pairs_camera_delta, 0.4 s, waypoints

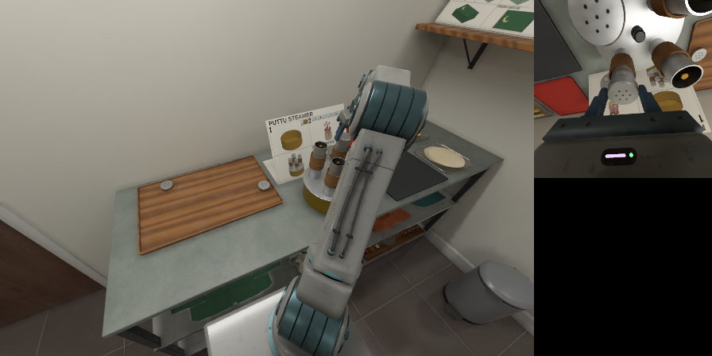R 303 -163 816, -7 51 86, -96 19 -19, 56. Base. Head -23 44. Camera 1544, 0 -71 -70

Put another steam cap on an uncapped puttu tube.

position x=+0 y=+2 z=+2 grip=-10 | base forward=+0 left=+0 turn_left=+0.0
